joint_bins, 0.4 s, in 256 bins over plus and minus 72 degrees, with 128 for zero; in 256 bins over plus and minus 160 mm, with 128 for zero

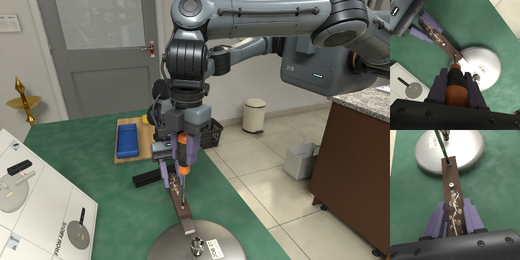R joints 80 -8 -94 27 -48 31 -131, 664 133 55, 8 70 -71, 99 -11 0, 33. L joints 112 11 -126 44 -80 36 150, 666 230 208, 5 0 -100, -50 87 -3, 30. Torso joints 393. Base. Camera 827 650 499, -36 -81 -45, -91 41 0

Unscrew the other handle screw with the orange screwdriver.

128 128 128 127 128 128 128 0 129 127 126 127 128 131 121 0 128 128 128 128
